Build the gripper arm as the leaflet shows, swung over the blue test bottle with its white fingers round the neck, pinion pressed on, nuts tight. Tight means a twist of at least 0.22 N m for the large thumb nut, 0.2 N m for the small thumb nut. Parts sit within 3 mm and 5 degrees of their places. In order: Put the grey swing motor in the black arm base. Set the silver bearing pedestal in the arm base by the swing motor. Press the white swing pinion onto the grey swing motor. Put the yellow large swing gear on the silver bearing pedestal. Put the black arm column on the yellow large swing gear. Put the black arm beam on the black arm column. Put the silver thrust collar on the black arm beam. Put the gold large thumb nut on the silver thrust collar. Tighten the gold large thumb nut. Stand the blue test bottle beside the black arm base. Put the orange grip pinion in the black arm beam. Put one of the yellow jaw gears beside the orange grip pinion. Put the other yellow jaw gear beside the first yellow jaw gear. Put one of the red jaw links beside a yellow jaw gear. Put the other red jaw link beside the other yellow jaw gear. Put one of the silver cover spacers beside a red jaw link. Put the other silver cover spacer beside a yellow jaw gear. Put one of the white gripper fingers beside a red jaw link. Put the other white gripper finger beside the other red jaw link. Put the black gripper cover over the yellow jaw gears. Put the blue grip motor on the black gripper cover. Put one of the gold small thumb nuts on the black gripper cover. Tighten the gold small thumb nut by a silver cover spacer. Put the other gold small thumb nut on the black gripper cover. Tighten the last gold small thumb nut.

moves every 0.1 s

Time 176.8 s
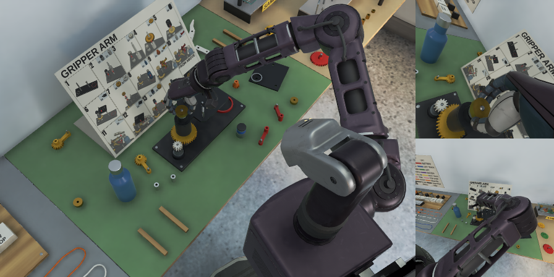C558 R486712407500600500402500521028t512520604i520560605m506561605r492533552l483533547e569639402

R500499499499532500500r500500498l500500498e496501500
R500499499500539500500r500500498
R500499499500547500500r500500498l500500498
R499499499500552500500l500501498
R499499499500554500500r499501498e461496488
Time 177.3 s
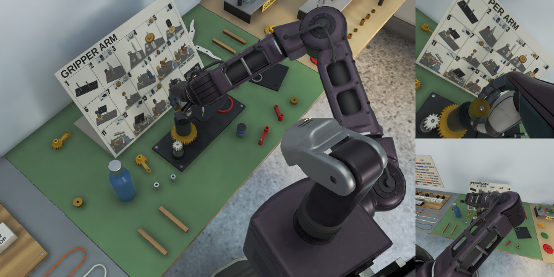C558 R486712407500600499447501585028t513519604i521560605m506561605r492533549l482533544e561640401

R499499499501554499500e456493483
R500499499501553499500e452488476
R500499499500548499500e455484471
R500499499500541500500e462488472
R500499499501527500500
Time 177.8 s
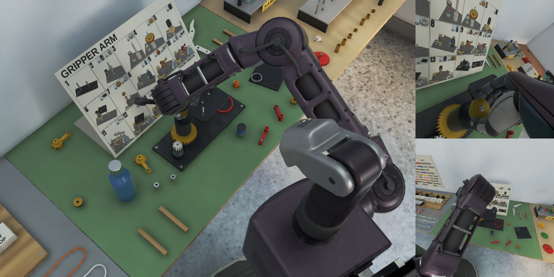C558 R485712407500600500530500595028t513519604i520560605m506560605r491534548l482534543e538634389

Rr500501499l500501500
R501499499500502500500t502509499i499496499m499496499
hold
Rt502508499m500496499r500501500
R500499499500497500500t500504499i500498499m500498499
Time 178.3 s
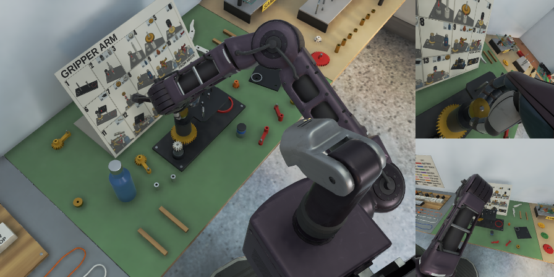C558 R486712408500600500534500594029t513518605i520560605m505560605r492535547l482535543e536634388

R500499499500494500500t499500500i500501500m501500500r500499500e502495499
R500499499500486500500t499498500i500502500m500503500r500499500
R500499499500476500500t499497500i500503500m500504500
R501500499500465500500e527498515
R501500499500456500500i500502500m500501500e540510526
